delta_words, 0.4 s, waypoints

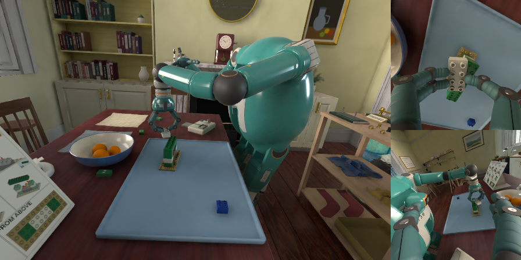R -56 54 1072, 13 11 -98, -95 28 -10, 126, tips 0 -75 146, 12 74 147, -12 74 147. L -114 300 729, 3 100 -1, 95 -2 32, 25, tips 0 23 130, 12 -18 131, -12 -18 131. Base. Camera 427, 2 37 93, 100 -5 0

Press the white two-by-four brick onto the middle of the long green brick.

R right 0 L right 22 up 1 near 31 tipaway 1 cw 17 tipright 1 close 15t500485492i500512494m500512494 B500500500
